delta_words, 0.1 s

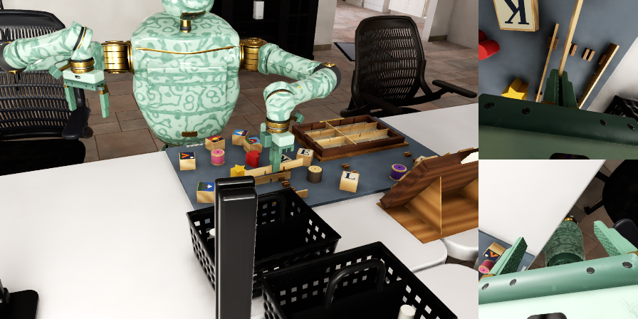R -436 487 1149, 0 100 -1, -93 0 38, 110. L 118 604 1035, 0 100 -1, 43 -1 -90, 3. Base. Camera 681, 1 49 87, 100 -3 0

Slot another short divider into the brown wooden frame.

R right 0 tipaway 0 L right 39 up 5 away 41 ccw 8 close 3 B500500500
